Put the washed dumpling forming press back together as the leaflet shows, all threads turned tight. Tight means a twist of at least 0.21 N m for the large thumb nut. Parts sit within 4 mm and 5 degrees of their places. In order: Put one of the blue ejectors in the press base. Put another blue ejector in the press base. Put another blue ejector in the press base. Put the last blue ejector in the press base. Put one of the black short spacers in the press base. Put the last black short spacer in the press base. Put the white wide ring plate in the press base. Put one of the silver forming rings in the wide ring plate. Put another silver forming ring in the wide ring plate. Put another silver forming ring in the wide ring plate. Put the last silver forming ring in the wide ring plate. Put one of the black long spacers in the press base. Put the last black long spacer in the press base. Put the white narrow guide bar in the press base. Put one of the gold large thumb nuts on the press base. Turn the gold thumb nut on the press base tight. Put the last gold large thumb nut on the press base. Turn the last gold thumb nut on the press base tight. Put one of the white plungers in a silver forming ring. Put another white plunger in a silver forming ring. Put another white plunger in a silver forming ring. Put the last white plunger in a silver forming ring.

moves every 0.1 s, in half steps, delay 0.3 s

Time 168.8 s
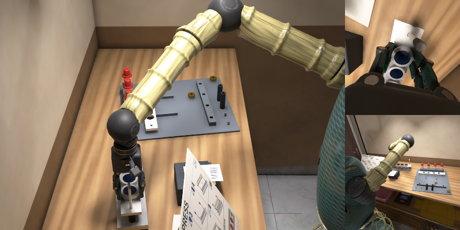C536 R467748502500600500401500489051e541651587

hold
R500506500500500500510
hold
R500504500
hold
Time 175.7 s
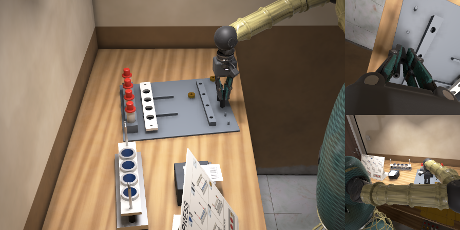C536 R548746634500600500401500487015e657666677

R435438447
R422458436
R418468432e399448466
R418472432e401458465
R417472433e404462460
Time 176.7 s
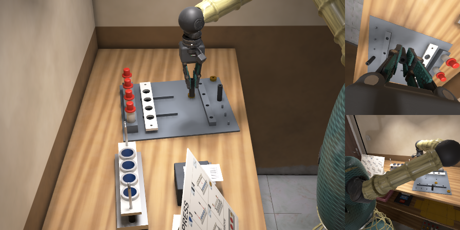C536 R512721605501600500401501488015e615640660

R417472433e418482442
R419472433e421486439
R419472433e423488438
R417474433e423492435
R417474433e425496431
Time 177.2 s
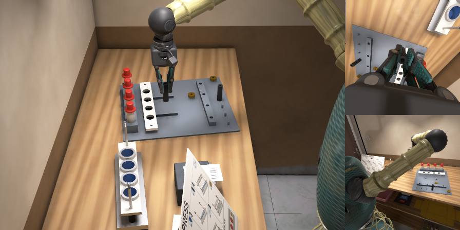C536 R489713587501600500401501488015e592635644

R418474434501502502500e429498429
R419474436e433502428
R433490445e444506439
R449508459e457512457
R472516479
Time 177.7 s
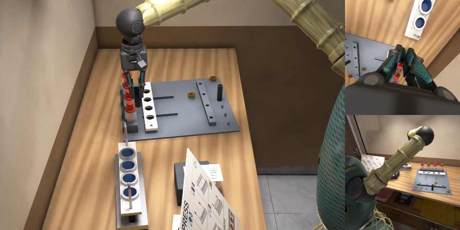C536 R465705568501600500401501489015e571634625

R491518494
R500514500
hold
R500502500
hold
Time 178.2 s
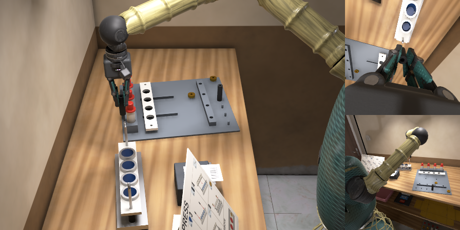C536 R459709564500600500401500489015e564636618

hold
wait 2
R508504484496500501500
R514508472491500502500
R510512480493500500500
R504516492
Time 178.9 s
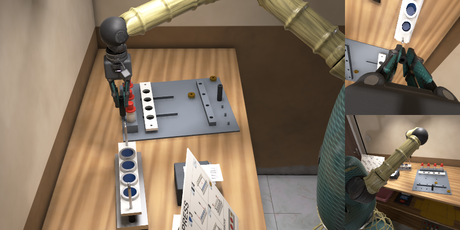C536 R460709564500600500401500489015e565636619

R500520497
R499518498e495512504
R500510500e498510504
hold
hold
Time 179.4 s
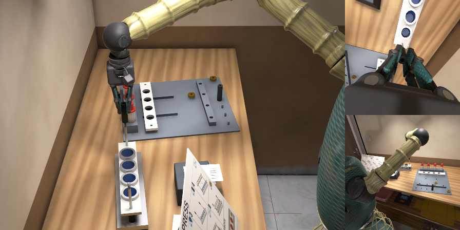C536 R461714560500600496401499489015e564638620

hold
R502508499
R502516499
R500518500
R500514500
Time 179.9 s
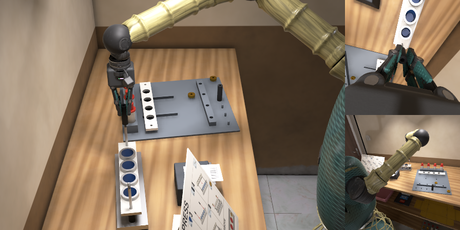C536 R461715560500600496401499489015e564639620

R502514499
R502514499
R500516500
hold
hold
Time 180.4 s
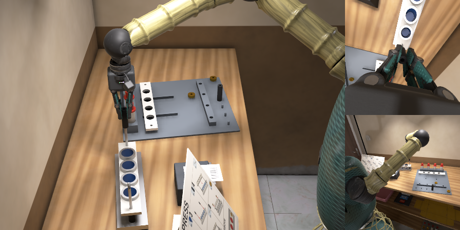C536 R461719560499600496401498489015e564640620

hold
R502498499
hold
hold
hold
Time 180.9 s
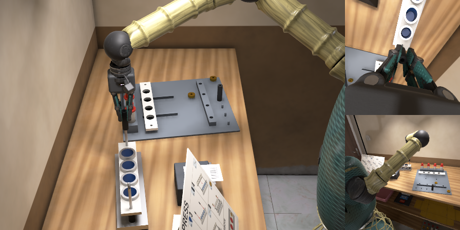C536 R461720560499600496401499489015e563640620

hold
R503520500e496512505
R503544500e490524507
R501560502e488526504
R501562502e487526502
R503554500e488524501
R503542500e491518502
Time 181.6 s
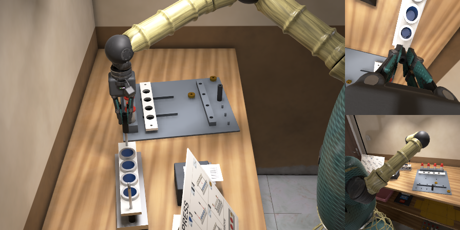C536 R461726560499600496401499489015e562644622

R503528500e494512502
R503518500e497508502
R503510500
hold
hold
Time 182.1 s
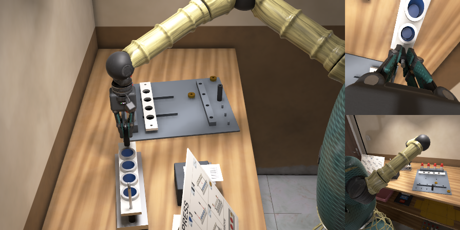C536 R461738560500600496401499489015e560649622

R503506500500500500512
hold
hold
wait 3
R500482500
R500456500
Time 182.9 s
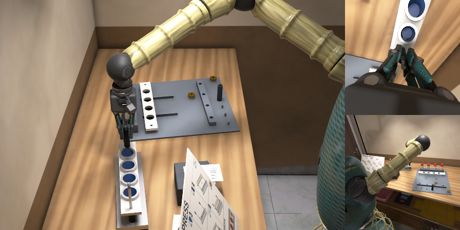C536 R462739560500600496401499489027e560649622

R500428500e513472498
R500408500e516466495
R516418518500500500507e530462510
R545458546502500499500e549474541
R568494569e562490566
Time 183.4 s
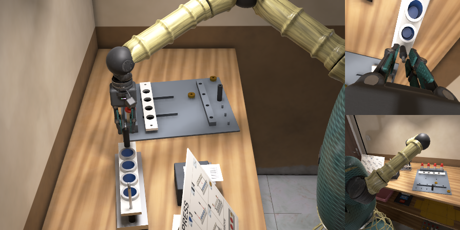C536 R461725560499600496401499489027e563643622

R573510580e570496572
R575514579e573498570
R574516574502498499500e573502567
R575516576e575504563
R573516577502500499500e577508562
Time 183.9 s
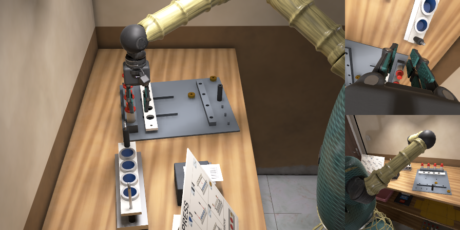C536 R478721577499600496401499489034e580639637

R575516579502500499500e580512560
R573514577e582512556
R575514576e583516553
R574514577502500499500e583520550
R574516577e585524546
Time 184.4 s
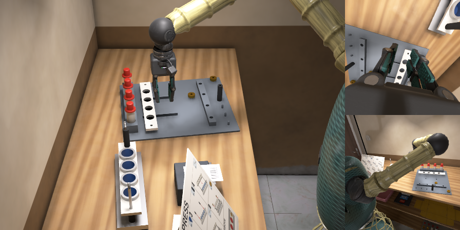C536 R497725596499600497401499488034e602641654

R574516577503500498500e585526543
R572514576e589528541
R572514576e592532538
R574514577502498499500e594538534
R574514577e593540530
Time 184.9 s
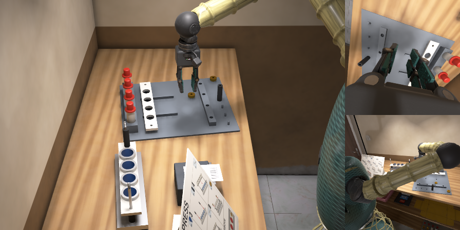C536 R519730619499600498401499488034e626648667

R574516577e593544527
R572514576503500498500e591550524
R565520566e579550518
R547530549e558538511
R527532529502500499500
